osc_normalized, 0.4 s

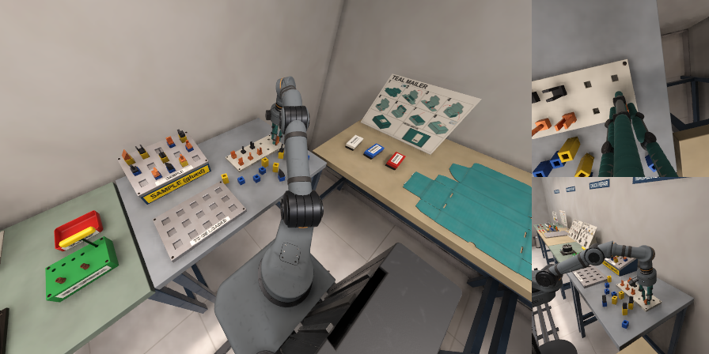R 586 -433 47, 17 0 -99, 50 -86 9, 26. Base. Camera 1 119 653, 51 -42 -75, -64 -77 0

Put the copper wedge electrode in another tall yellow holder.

[-0.142, 0.270, 0.309, 0.000, 0.000, 0.000, 0.74, 0.000, 0.000, 0.000]
